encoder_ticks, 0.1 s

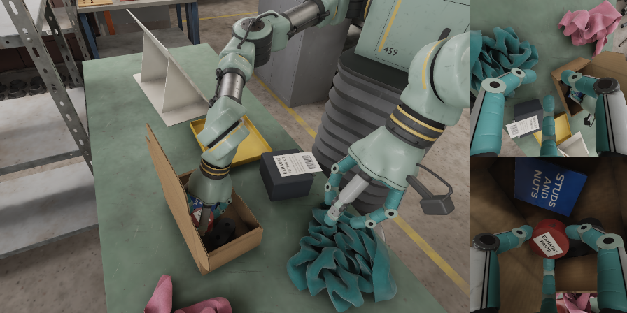R joints 82 11 -97 51 -127 83 93, 689 -121 916, 23 -6 -97, -26 96 -12, 50, tips 0 -32 146, 29 18 146, -28 17 146. L joints 101 32 -95 99 -124 91 37, 586 119 1100, 34 -10 -93, 94 -6 35, 40, tips 0 28 147, 24 -14 147, -24 -14 147. Torso joints 434. Base. Camera 882 171 1460, -50 -50 -71, -72 69 3
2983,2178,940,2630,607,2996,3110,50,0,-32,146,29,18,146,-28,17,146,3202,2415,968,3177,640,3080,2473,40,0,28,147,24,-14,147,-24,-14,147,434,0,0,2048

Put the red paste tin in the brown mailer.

2955,2163,944,2587,605,2965,3103,35,0,-16,141,10,5,138,-9,7,138,3202,2416,968,3177,640,3080,2473,40,0,27,147,25,-14,147,-24,-13,147,434,0,0,2048
